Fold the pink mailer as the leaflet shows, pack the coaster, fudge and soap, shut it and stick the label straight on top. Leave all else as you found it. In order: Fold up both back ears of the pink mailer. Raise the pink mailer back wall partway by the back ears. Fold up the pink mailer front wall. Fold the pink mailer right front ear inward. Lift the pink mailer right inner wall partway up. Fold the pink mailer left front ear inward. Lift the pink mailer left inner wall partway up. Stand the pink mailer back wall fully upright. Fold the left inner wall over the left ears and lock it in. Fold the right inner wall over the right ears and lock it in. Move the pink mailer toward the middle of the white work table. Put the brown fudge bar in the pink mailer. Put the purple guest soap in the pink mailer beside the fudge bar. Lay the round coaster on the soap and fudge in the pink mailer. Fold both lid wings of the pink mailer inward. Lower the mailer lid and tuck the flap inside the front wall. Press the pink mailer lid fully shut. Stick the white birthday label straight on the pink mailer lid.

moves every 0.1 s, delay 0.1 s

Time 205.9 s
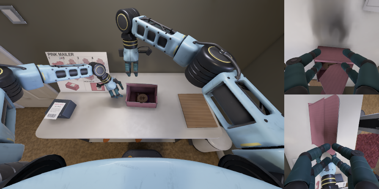C555 R489588346500599485500485401001t519491630i519508630m481508630r481491630e548546306 L462635349534594502495500600048t518532631i519468631m481468631r481531631e401551292 E500555

hold
R500500499
hold
R502506497498501500500 L505502501500501500500
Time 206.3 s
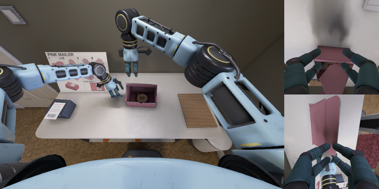C555 R488588347500599486500486401004t519490631i519510631m481510631r481489631e547546306 L462635349534594502495500600048t518532631i519468631m481468631r481531631e400551292 E500555

R504518494495504501500e503508501 L513506505500503500500
R505528490493505501500 L518510508500505500500
R505530485495505501500 L519512509500505500500
R503529478501503500500 L515513506
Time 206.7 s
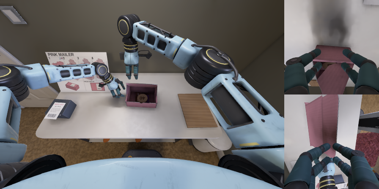C555 R489594345499598481497481402004t519490631i519510631m481510631r481489631e548548307 L465637351534594501498500600048t518532631i519468631m481468631r481531631e404553295 E500555

R500527471508502499500 L509514502501502500500
R499527466514501499500 L504511499
R499530465517500499500
R499533467519500499500 L501507499
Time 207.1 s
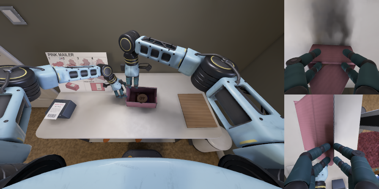C555 R489604337500599488494488401005t519490631i519511631m481511631r481489631e557554308 L468641353535594500501500600048t518532631i519468631m481469630r481531631e408556298 E500555

R499535470519500499500 Lm500498502
R499537473520500499500e510508499 Lm500498502
R499538475520500499500e503508499
R499538478519499499500e497509499 Lm500497503r500501501
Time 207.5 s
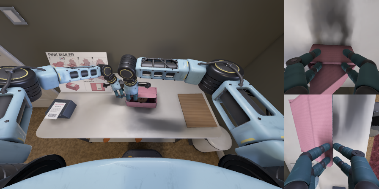C555 R488616327501599512494512401005t519490631i519511631m481511631r481489631e563558308 L468641353536593499501500600048t518532631i519468631m481469630r481531631e408556298 E500555

R500538481519499499500e492511499
R500536486519500499500e488511499
R500532490519500499500
R500529493519500499500 Lm500496502r500502500
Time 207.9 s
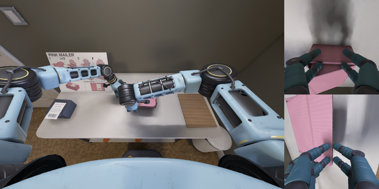C555 R488629321502593536494536407005t519489631i519511631m481511631r481489631e561561308 L469641353536593499501501600048t518532631i519468631m481469631r481531631e408557298 E500555

R501528494520500499500
R501527495521500499500
R501524497521500498500t500500499
R501522499523500498500 Lm500495502
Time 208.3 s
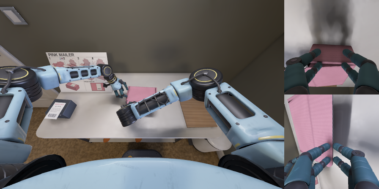C555 R488639319504582557495557418005t519489631i519511631m481511631r481489631e555566307 L469641353536593499501501600048t518532631i519468631m481469631r481532631e408557298 E500555

R501520501524500498500
R501520504526500499500e474525487
R501520507526500499500e480534483 Lm500494502
R501520511526500498500e487541480 Lr500499500
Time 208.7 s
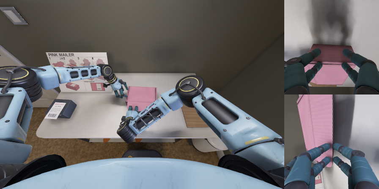C555 R488645320505562578496578438006t519489630i519511631m481511631r481489631e545573304 L469641353536593499501501600048t518532631i519468631m481470631r481533631e408557299 E500555

R502520514525500498500t500499500i500497499m500498499e493544477
R502517513520500498500t500502499i500492497m500492497r500505498e497535480 Lm500493502
Rt500504498i500489495m500489495r500508497 Lm500492503
Rt500504499i500489496m500490496
